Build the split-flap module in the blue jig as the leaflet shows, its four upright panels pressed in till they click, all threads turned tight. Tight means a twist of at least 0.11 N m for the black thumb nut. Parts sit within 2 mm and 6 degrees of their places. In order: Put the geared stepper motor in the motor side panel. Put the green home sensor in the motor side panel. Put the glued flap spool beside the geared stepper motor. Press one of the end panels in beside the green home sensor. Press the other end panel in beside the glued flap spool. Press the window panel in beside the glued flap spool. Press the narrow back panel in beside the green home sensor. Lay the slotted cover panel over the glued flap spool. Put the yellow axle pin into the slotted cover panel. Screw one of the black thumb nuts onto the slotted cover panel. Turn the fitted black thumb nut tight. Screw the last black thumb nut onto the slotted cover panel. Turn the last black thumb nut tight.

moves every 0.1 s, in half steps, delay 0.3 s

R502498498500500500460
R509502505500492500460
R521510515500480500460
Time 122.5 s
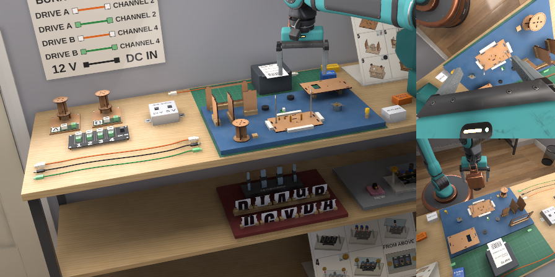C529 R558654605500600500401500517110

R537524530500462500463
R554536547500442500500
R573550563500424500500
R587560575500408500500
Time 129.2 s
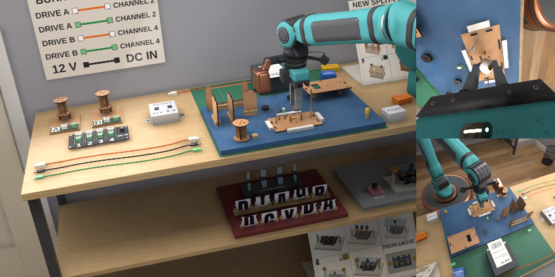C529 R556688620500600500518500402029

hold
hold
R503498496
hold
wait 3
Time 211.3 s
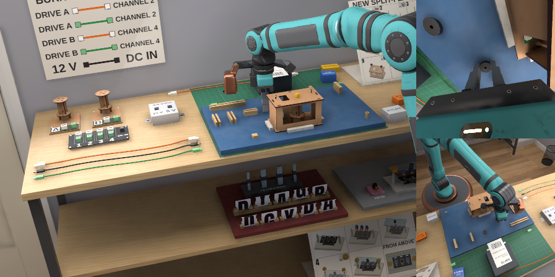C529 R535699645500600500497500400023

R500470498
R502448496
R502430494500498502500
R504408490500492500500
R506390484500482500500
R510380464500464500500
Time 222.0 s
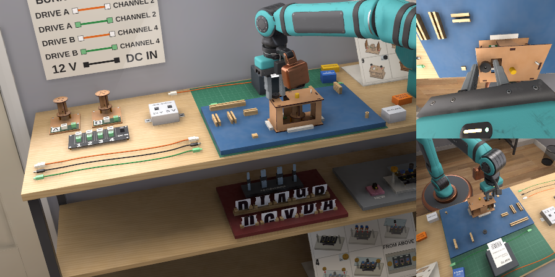C529 R541677619500600500594500535033

hold
R501498496502520501500
R501500496502562501500
R501502498500604500500
R500502498500628500500
R502502498500638502500
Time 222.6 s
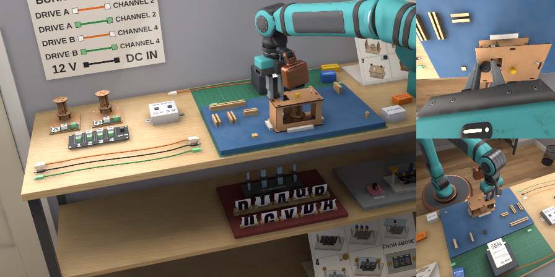C529 R541677619500600500595500532023

R502502498500640502500
R501502497501642502500
R501502497500642500500
R500502497500640500500
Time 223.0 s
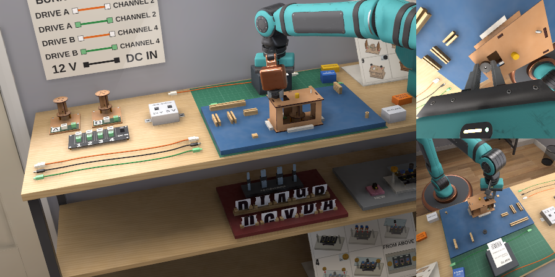C529 R541677619500600500595500469023

R502502497500640500500
R502502496499640502500
R503502497500642502500
R502502498500642500500
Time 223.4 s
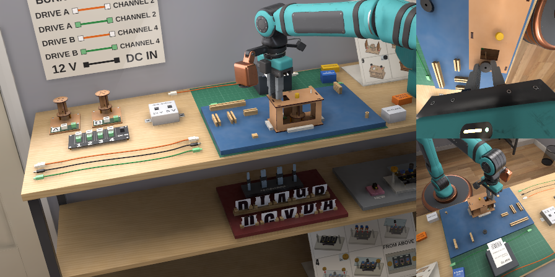C529 R541677619500600500542500409023

R502502498500642500500
R501502497500640500500
R501502497500640500500
R501502496500640500500
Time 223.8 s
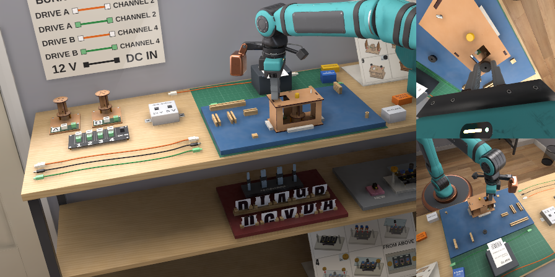C529 R541677619500600500463500407023

R502502497500642500500
R501502496500642500500
R501502496500642500500
R502502498500640500500
